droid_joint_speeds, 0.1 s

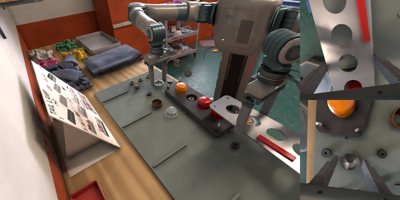R joints 99 41 -98 106 95 -86 -11, 593 -213 41, 0 0 -100, 96 -27 0, 68. L joints 94 37 -83 81 -88 100 -64, 695 263 106, 0 0 -100, 95 -31 0, 122. Torso joints 580. Base. Camera 1211 284 546, -58 -53 -62, -64 77 -7

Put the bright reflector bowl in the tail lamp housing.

[0.00, 0.00, 0.00, 0.00, 0.00, 0.00, 0.00, 0.64, 0.00, 0.00, 0.00, 0.00, 0.00, 0.00, 0.00, 0.12, 0.000, 0.000, 0.000, 0.00]
